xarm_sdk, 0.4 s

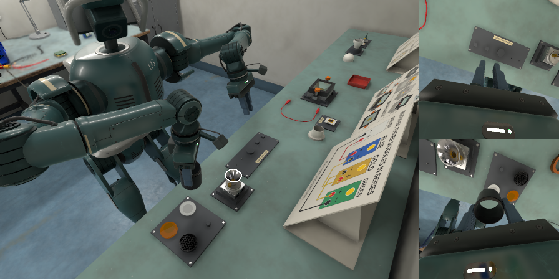R 399 -84 173, -1 0 -100, 54 -84 -1, 57. L 353 272 159, 34 5 -94, 14 -99 -1, 18. Base. Camera 728 -381 671, -49 57 -66, 77 63 -3
right.set_servo_cartesian([399.0, -83.7, 172.5, -179.7, 0.7, 32.6])
right.set_gripper_position(443)
left.set_servo_cartesian([353.0, 272.3, 158.5, -179.7, -19.8, 7.7])
left.set_gripper_position(142)
base.move(0.0, 0.0, 0.0)

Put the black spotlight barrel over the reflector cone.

right.set_servo_cartesian([424.0, -1.8, 159.0, -179.6, 0.2, 33.1])
right.set_gripper_position(419)
base.move(-0.1, 0.1, 0.0)
